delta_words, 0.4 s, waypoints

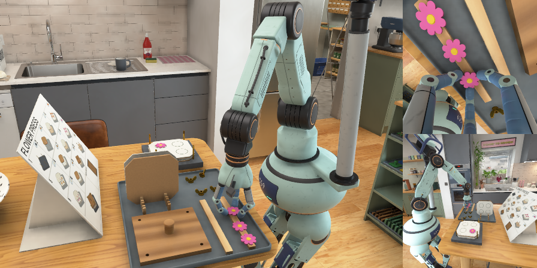R 102 570 775, 0 100 1, -73 0 69, 33, tips 0 -24 146, 20 12 146, -22 13 146. Base. Camera 1545, 1 40 91, 100 -2 0

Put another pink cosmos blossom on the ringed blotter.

R left 18 up 48 away 41 tipaway 0 close 18t500507497i490494495m511494495 B500500500
